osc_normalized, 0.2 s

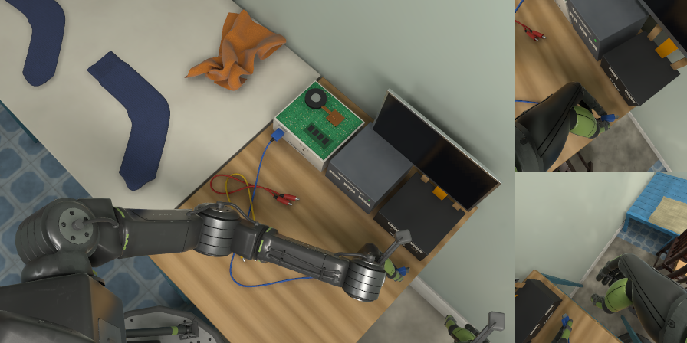R 693 -2 178, 6 63 -78, 73 -56 -39, 26, tips 15 26 124, 21 67 125, 4 67 126, -12 68 122, -28 70 109. L 632 139 58, 63 -29 -72, 25 -80 54, 2, tips 13 -30 125, 17 -51 125, 6 -45 66, -10 -42 58, -22 -41 53. Base. Camera 301 -54 1294, 6 35 -93, 98 -17 0

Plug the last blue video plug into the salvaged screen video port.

[-0.001, -0.002, 0.001, 0.000, 0.000, 0.000, 0.46, 0.000, 0.000, 0.000, 0.000, 0.000, 0.000, 0.000, 0.000, 0.000, 0.000, 0.000, 0.000, 0.000, 0.000, 0.000, -0.010, -0.008, -0.010, 0.196, 0.012, -0.098, 1.00, 0.000, 0.000, 0.000, 0.000, 0.000, 0.000, 0.000, 0.000, 0.000, 0.000, 0.000, 0.000, 0.000, 0.000, 0.000, 0.000, 0.000, 0.000]
